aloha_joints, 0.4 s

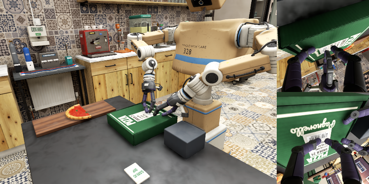R joints 88 9 -102 89 -50 -19 79, 464 10 72, 36 38 -85, 0 91 40, 7, tips 0 -12 145, 0 12 147. L joints 83 38 -105 101 -27 -4 -42, 449 81 74, 27 -65 -71, 93 -1 36, 39, tips 0 29 146, 0 -27 146. Torso joints 547. Base. Camera 953 637 465, -53 -77 -35, -81 58 -4
[1.445, 0.665, -1.834, 1.766, -0.473, -0.064, -0.729, 0.31, 0.000, 0.029, 0.146, 0.000, -0.027, 0.146, 1.535, 0.154, -1.783, 1.549, -0.871, -0.334, 1.381, 0.06, 0.000, -0.012, 0.145, 0.000, 0.012, 0.147, 0.547, 0.000, 0.000, 0.000]

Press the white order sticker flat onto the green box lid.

[1.435, 0.660, -1.839, 1.761, -0.466, -0.078, -0.739, 0.39, 0.000, 0.028, 0.146, 0.000, -0.037, 0.149, 1.526, 0.120, -1.786, 1.381, -0.835, -0.248, 1.276, 0.09, 0.000, -0.016, 0.147, 0.000, 0.012, 0.147, 0.547, 0.000, 0.000, 0.000]
